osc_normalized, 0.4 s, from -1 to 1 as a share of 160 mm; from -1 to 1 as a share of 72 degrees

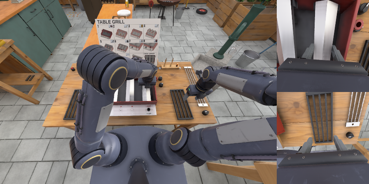R 323 -335 964, 0 0 -100, 3 -100 0, 68. L 448 -65 914, 18 0 -98, 0 -100 0, 56. Base. Camera 41 -3 1504, 53 -1 -85, -2 -100 0

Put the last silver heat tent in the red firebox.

[0.000, 0.000, 0.000, 0.000, 0.000, 0.000, -0.23, 0.000, 0.000, 0.000, 0.000, 0.000, 0.000, -0.23, 0.000, 0.000, 0.000]
